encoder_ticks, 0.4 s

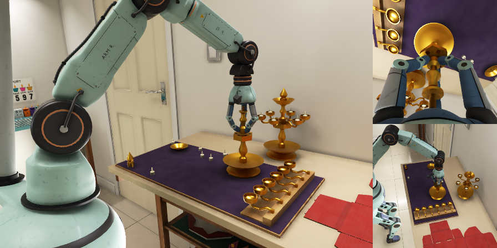R joints 23 26 88 4 58 -100, 484 -204 174, 0 0 -100, 26 97 0, 19, tips 0 -20 146, 13 7 145, -13 12 146. Torso joints 245. Base. Camera -299 -571 418, 76 60 -25, 60 -80 -6
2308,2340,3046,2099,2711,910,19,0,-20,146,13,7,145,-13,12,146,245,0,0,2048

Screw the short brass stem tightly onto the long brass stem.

2309,2337,3050,2100,2707,1536,18,0,8,129,-18,-10,119,19,-14,117,245,0,0,2048
